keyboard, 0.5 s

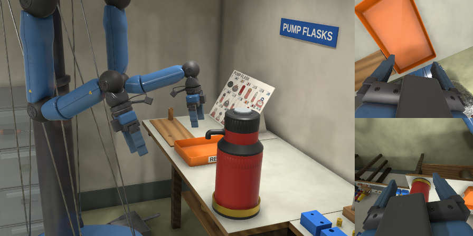R -114 500 1131, 37 91 -17, -35 31 89, 92. L 97 570 1606, 16 99 -5, -30 0 -96, 94. Base. Camera 735, 1 33 94, 100 -2 0

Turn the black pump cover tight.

R> a3 f2 w1
